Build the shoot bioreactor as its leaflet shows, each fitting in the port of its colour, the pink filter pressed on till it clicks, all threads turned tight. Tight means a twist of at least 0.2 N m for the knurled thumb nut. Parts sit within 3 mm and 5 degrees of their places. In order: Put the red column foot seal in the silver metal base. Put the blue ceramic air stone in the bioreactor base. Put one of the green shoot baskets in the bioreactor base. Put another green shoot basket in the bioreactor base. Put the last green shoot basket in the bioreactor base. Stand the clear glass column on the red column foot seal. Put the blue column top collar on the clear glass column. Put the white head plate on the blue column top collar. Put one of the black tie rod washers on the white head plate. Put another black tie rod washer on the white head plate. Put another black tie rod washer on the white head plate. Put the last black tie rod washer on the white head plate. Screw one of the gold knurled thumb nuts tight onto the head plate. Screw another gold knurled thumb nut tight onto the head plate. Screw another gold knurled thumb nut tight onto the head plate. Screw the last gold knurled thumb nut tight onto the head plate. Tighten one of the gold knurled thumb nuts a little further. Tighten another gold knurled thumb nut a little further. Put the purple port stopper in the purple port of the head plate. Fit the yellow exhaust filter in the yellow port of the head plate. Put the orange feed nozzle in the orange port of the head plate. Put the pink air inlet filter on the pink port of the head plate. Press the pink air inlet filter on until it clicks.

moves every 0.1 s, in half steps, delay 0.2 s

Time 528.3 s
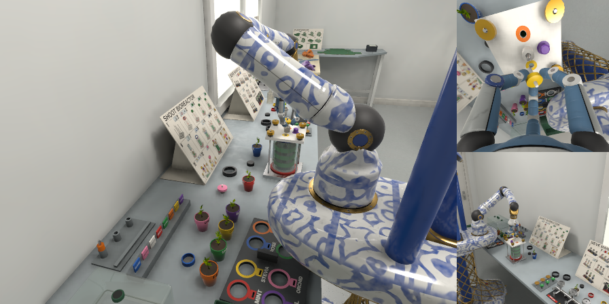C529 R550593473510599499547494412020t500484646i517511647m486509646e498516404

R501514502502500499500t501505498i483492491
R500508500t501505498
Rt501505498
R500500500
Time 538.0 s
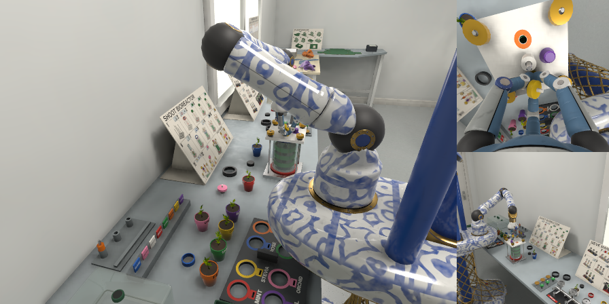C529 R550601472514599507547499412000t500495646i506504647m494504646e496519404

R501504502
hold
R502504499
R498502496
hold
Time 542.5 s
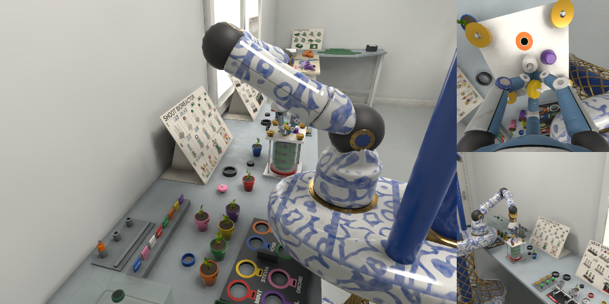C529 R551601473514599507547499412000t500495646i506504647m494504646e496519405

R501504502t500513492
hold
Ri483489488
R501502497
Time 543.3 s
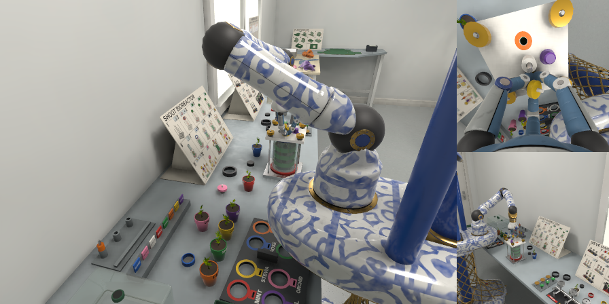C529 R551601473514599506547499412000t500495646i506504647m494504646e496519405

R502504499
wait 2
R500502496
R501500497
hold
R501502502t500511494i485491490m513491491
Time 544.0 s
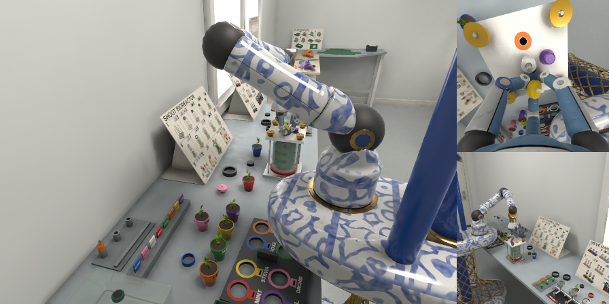C529 R551601473514599507547499412000t500495646i506504647m494504646e496519404

Rt500509495i487492492m511493493
R500504500t500510495i487491491m512492492
Rt500511494i485490490m514491491
R499502498t500512493i483489488m515490489
R496500497t500513493m516490489
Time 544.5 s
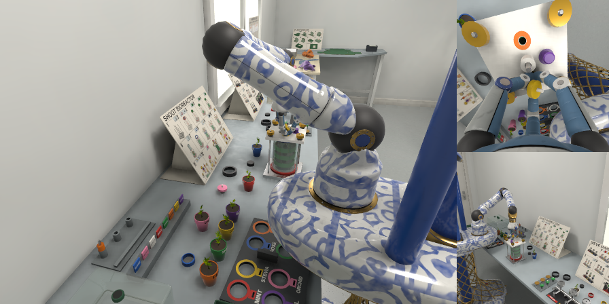C529 R551601473514599507547499412000t500495646i506504647m494504646e496519404

R497502499
hold
R500504500
hold
R500504500
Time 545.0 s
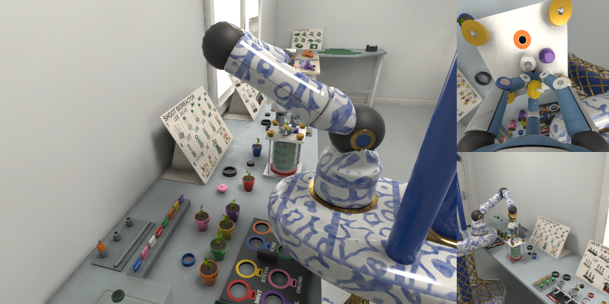C529 R551601472514599506547499412000t500495646i506504647m494504646e496519404

R496502497
R497502499
hold
R501502502
R501504502
hold
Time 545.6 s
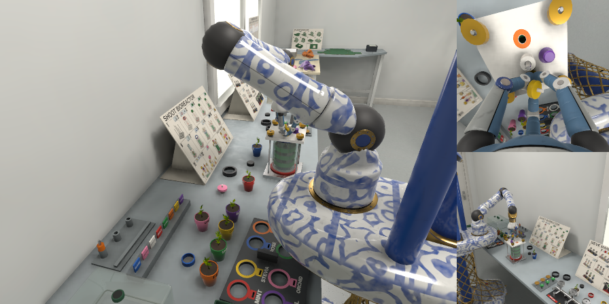C529 R551601472514599506547499412000t500495646i506504647m494505646e496519404

R498504501
R495502498
R497500499
R498502501
hold
R500504500t500511493i484490489m514490490
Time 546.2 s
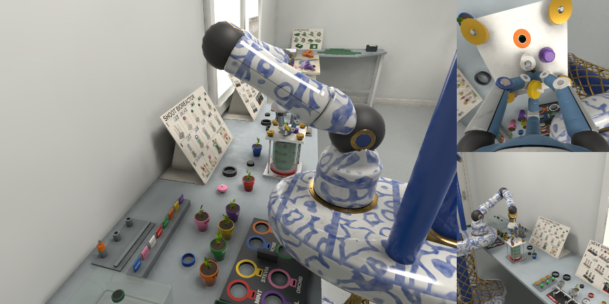C529 R551601472515599506547499412000t500495646i506504647m494505646e496519404

Rt500512493i483489488m516490489
R498504501
R494502501
R491502500
R488500499
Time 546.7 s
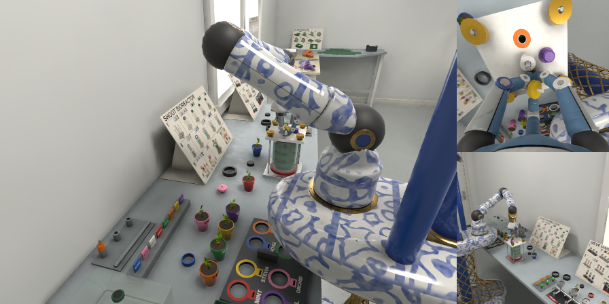C529 R551601472515599506547499412000t500495646i506504647m495505646e496519404

R494498501
R504500503m515489489
R506502503
Rt500511494i485490490m513491491
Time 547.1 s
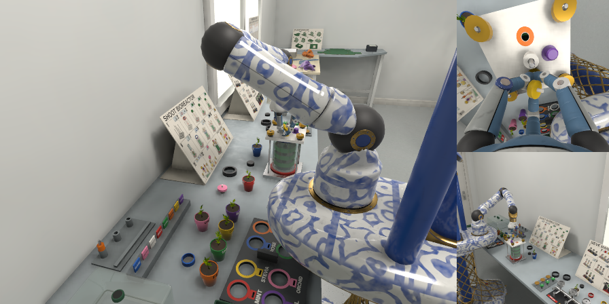C529 R550601472514599506547499412000t500495646i506504647m495504646e496519403

R500504500i484490489m514491490
Rt500513493i483489488m516490489
R497502499
R494502501
hold
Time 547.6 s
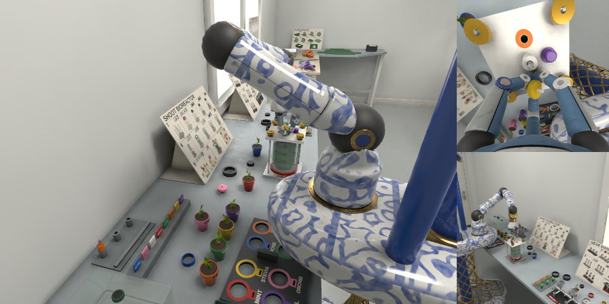C529 R550601473514599507547499412000t500495646i506504647m494505646e496519404

R494500501
R496498502
R501500502
Rt500509495i487492492m511492493
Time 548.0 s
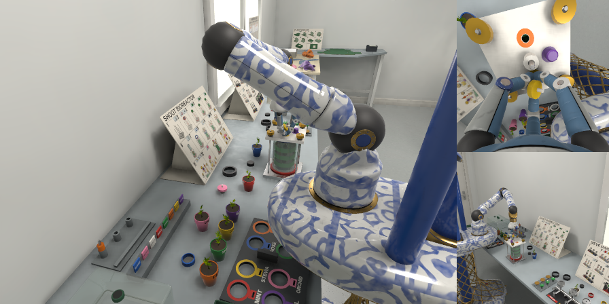C529 R549601473514599506547499412000t500495646i506504647m494505646e496519403

R503502501t500506497i491494495m507495496
R500504500i490493494m508494495
Rt500508496i489493493m509494494
R498504501t500509495i487492492m511493493
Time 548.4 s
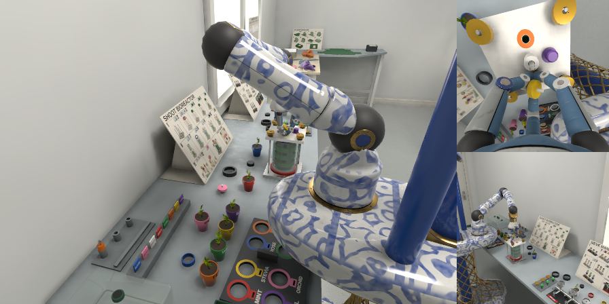C529 R550601473514599506547499412000t500495647i506504647m494505646e496519404

R496502502t500510494i486491491m512492492
R497500504t500511493i484490489m514491490
Rt500513493i483489488m515490490
Ri482489488m516489489
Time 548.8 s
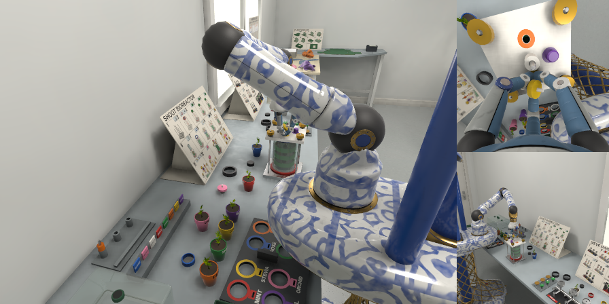C529 R549601473514599506547499412000t500495646i506504647m494505646e496519404

Rt500513493
Rm516490489
hold
hold
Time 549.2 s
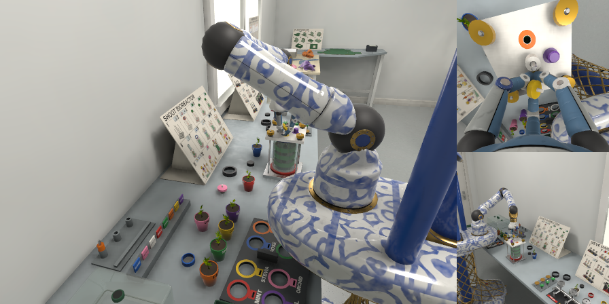C529 R549601473514599506547499412000t500495647i506504647m494504646e496519404

hold
hold
R500504500
R500506500
R500508500
R500500500
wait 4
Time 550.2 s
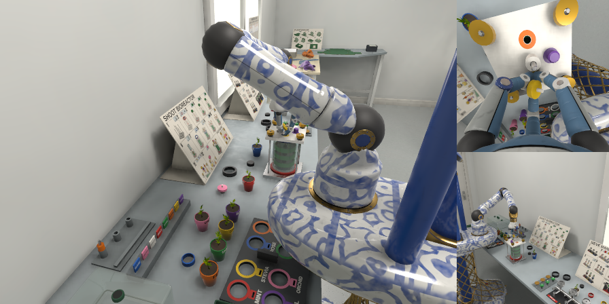C529 R549601473514599506547499412000t500495646i506504647m494504646e496519404

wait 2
Rt500511493i484490489m514491490
Rt500501497i495496494m504496495
Rt500487499i509505498m490504499
Rt500481501i516509500m484509501
Rt500483501i515509501m485509502
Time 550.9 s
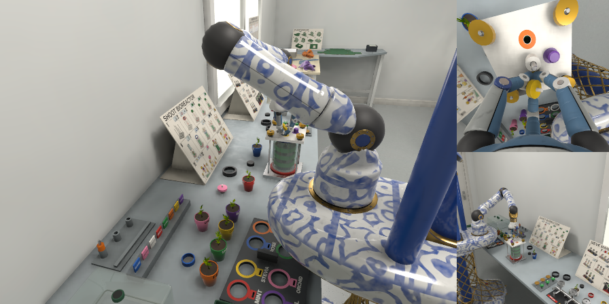C529 R549601473514599506547499412000t500493646i506504646m494504645e496519404

Rm489506502
Rt500496500m491505501
Rm492504502
Rm492504502
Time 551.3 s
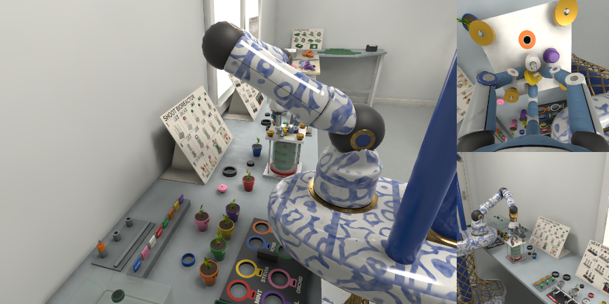C529 R549601473514599506547499412032t500475646i521513646m481511645e496519404

Rm493504502
Rm493504503
Rm493504503
Rm493504503
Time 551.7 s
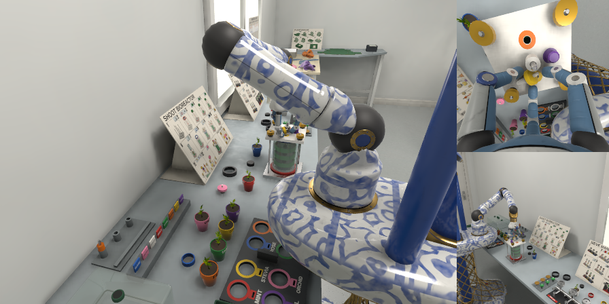C529 R549601474514599506547499412035t500474647i522513646m479512645e496519404

Rm492504503
hold
hold
Rm492504503
Rm492504504
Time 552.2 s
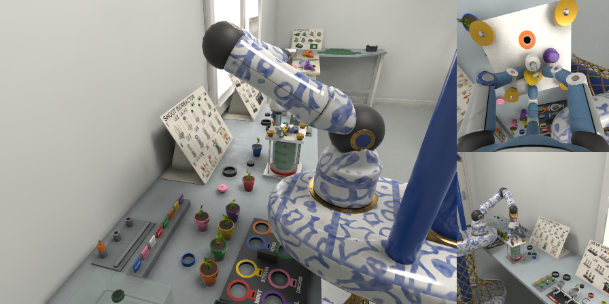C529 R549601474514599506547499412035t500474647i522513646m479512646e496519404

hold
Rm491505504
hold
hold
hold
hold
Rm490505503
hold
hold
hold
hold
Rm489506503
hold
hold
Rm489506504
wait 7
Rm489506503
hold
hold
hold
hold
hold
Rm488506503
hold
hold
hold
hold
hold
hold
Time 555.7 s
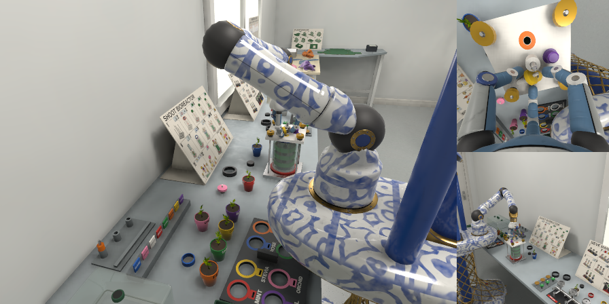C529 R549601474514599506547499412036t500474647i522513646m477513646e497519404

Rm489505503
R499504498499500503500i501500500
R500502500497500506500
R502502504495500512500
R502504504495498512500
R500504504493498513500m493503502
R499504503493498513500m495502502
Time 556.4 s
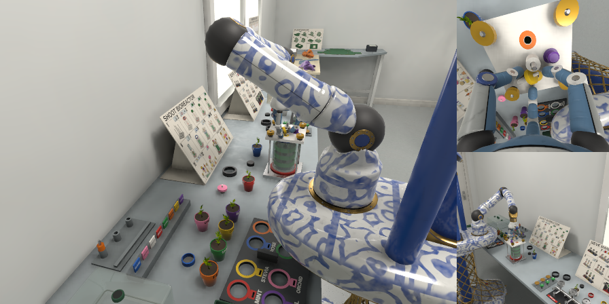C529 R549601474510599504547499412039t500474647i523513646m473515648e499516407

R500504504495498512500m497501501
R501502502m499500501
Rm500499500
Rm502498500
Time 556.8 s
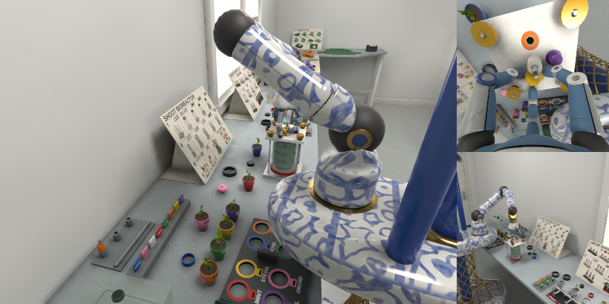C529 R549601474500600499549500413042t500474647i523513646m471517649e503513413

Rt500504500i496498500m507495498
Rt500505500m509495498
Rt500505500i496498500m509495498
Rt500505500i496498500m507497499
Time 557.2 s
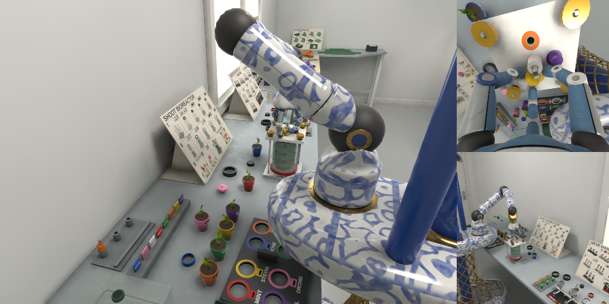C529 R549601474500600500549500413036t500476647i521512647m474514648e503513412

Rt500505500i496498500m505497499
Rt500505500i496498500m505497500
Rt500505500i496498500m504498500
Rt500505500i496497500m504498500
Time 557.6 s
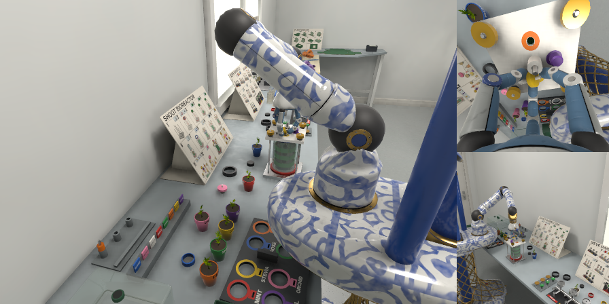C529 R549601474500600500549500413022t500482647i517510647m483510646e503513412

Rt500499500i498499500m501500500
Rt500503498i496497497m505497497
Rt500506496i491495495m509494495
Rt500507497
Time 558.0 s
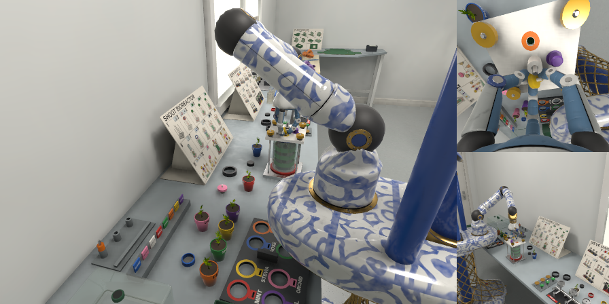C529 R549601474500600500549500413018t500484647i515509647m484509647e503513412

Rm508495496
hold
hold
R500496500
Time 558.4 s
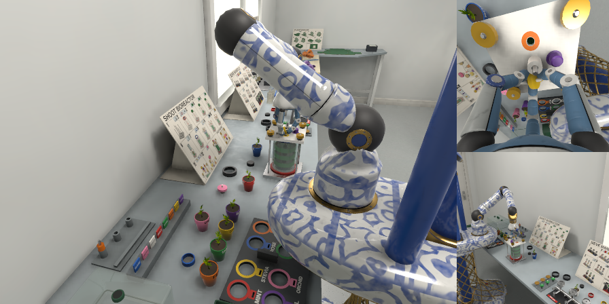C529 R549601474500600500549500413016t500485646i514508646m485508646e503513412

R500490500
R500484500
R500478500
R500472500
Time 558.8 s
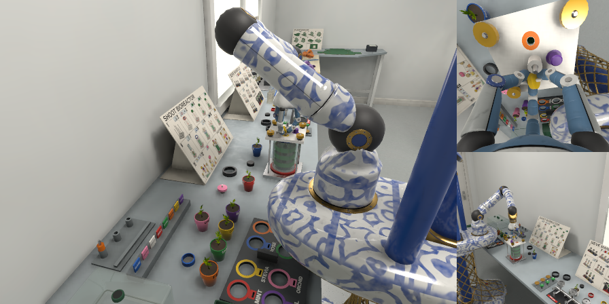C529 R549600474500600500549500413016t500485646i514508646m485508646e503513412

R500468500
R500468500
R500472500
R500482500
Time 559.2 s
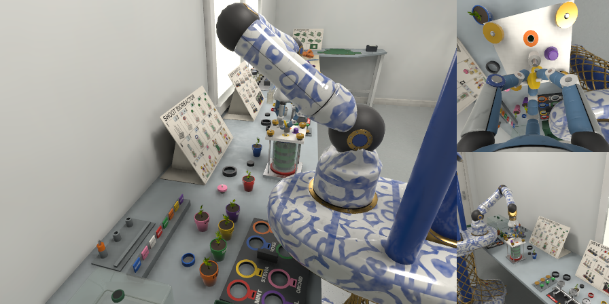C529 R549593474500600500549500413016t500485646i514508646m485508646e504510410

hold
hold
hold
R507482517500504500500
R516464537500508500500
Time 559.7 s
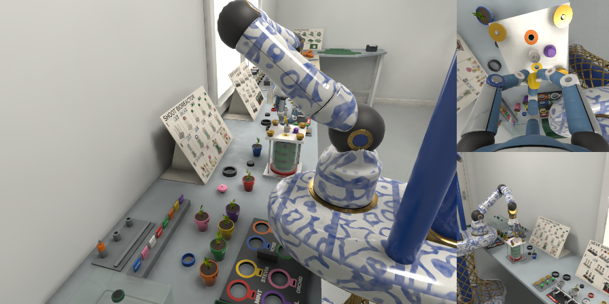C529 R549591474500600500549500413016t500485646i514508646m485508646e505509409

R526470561500514500500
R533488578500518500500e522522579
R537502589500520500500e526532590
R537510589500522500500e533534589
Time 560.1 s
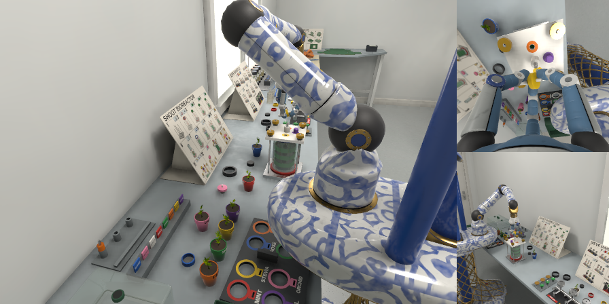C529 R553586483500600500542500409016t500485646i514508646m485508646e509511420

R536520587501522502500e536538583
R534532584503520501500
R531546579503518501500
R529558571503516501500i493497497m508494496
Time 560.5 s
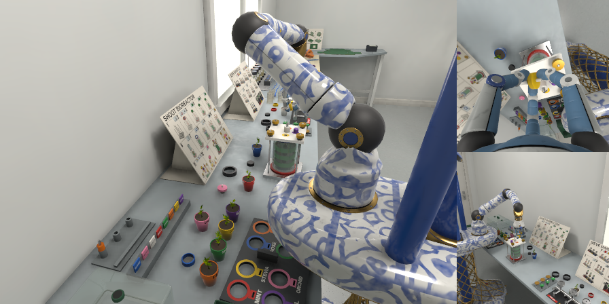C529 R560589502500600499528499404016t500485646i514508646m485508646e516519438

R526570561503514501500
R521578552503512501500
R516586542502510499500e521558543
R512590535502508499500e515562535
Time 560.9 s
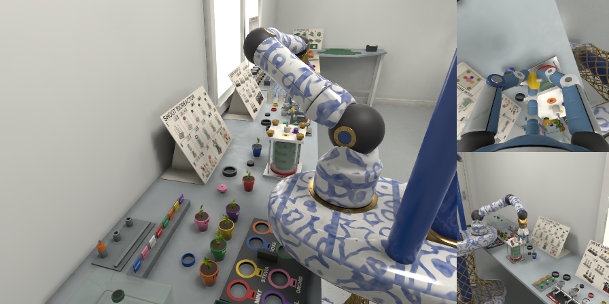C529 R566601516500600499517499402016t500485646i514508646m485508646e523529450

R511594528503506501500e514560531
R510596522503506501500e514556526
R508596519e511556521
R504594516502504499500
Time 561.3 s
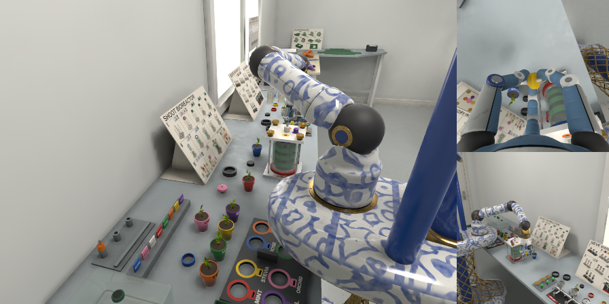C529 R569620523499600499512499401016t500485646i514508646m485508646e527542457

R504582512
R504564507501502502500
R502536504
hold
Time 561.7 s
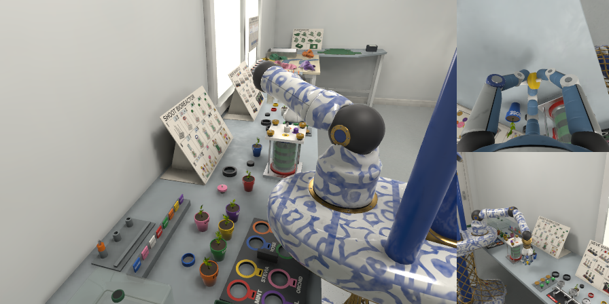C529 R570638526500600499510499400016t500485646i514508646m485508646e530552461

R499500498502500499500
hold
hold
hold
